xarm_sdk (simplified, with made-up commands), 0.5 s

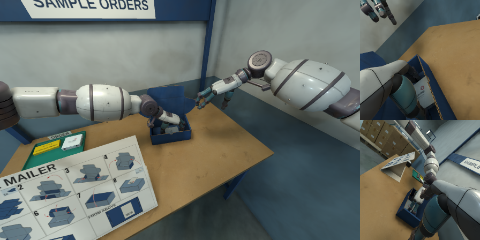R 742 -129 232, 15 26 -96, -25 94 21, 119, tips 21 -14 152, 30 124 155, 6 131 154. L 749 79 31, 14 4 -99, -31 95 0, 99, tips 21 2 153, 30 -117 155, 6 -118 155. Base. Head 3 40. Camera 226 4 567, 76 4 -64, 5 -100 0
right.set_servo_cartesian([742.2, -129.4, 232.0, 167.3, 11.7, -167.5])
right.set_gripper_position(850)
right.move_thumb(21.4, -14.1, 151.6)
right.move_index(29.6, 124.3, 155.2)
right.move_middle(6.1, 130.5, 154.0)
left.set_servo_cartesian([748.9, 78.8, 31.0, -179.8, 8.2, -162.2])
left.set_gripper_position(710)
left.move_thumb(21.1, 2.2, 153.2)
left.move_index(29.8, -117.5, 155.1)
left.move_middle(5.7, -117.8, 154.8)
base.move(0.0, 0.0, 0.0)
head.move(2.9, 40.0)

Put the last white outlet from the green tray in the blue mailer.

right.set_servo_cartesian([741.9, -129.4, 232.3, 167.4, 11.6, -167.6])
right.move_index(29.8, 129.5, 153.0)
right.move_middle(6.1, 130.7, 153.9)
left.set_servo_cartesian([748.6, 79.1, 64.6, -179.8, 8.2, -162.1])
left.set_gripper_position(708)
left.move_thumb(21.1, 2.0, 153.2)
left.move_index(29.7, -118.4, 155.0)
left.move_middle(5.8, -117.6, 154.8)
base.move(0.1, 0.0, 0.0)
